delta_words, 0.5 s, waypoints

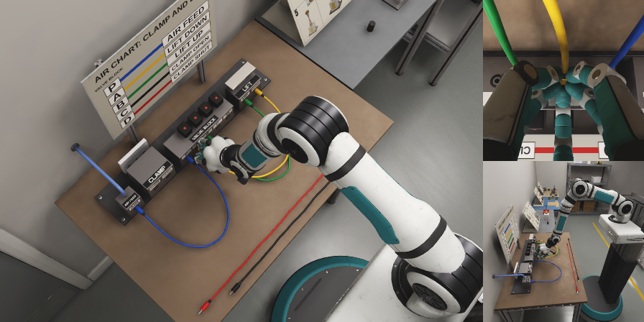R -105 1356 585, -49 76 43, -85 -53 -3, 7, tips 0 -14 147, 14 -2 147, 6 8 145, -6 8 145, -9 -4 145. Base. Camera 2264, 0 93 38, 100 0 0

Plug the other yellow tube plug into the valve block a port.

R left 1 away 1 tipaway 0 open 22t500491500i508495499m507510502r494510501l488498502 B500500500
